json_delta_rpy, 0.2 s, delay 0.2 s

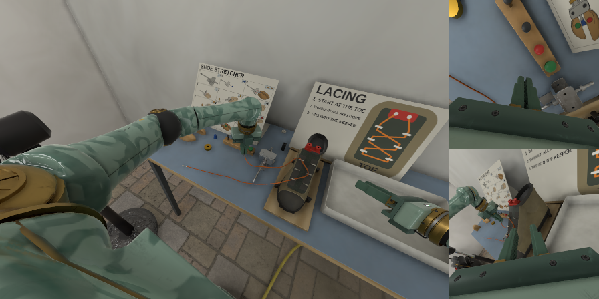R 531 -142 192, 57 73 -38, 62 -69 -37, 24. L 594 240 53, 1 1 -100, 67 -74 0, 3. Base. Camera 136 43 572, 58 37 -72, 54 -84 0

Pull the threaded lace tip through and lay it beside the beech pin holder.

{"left": {"position": {"x": 0.1, "y": -0.4, "z": -6.5}, "grip": 0.00}}
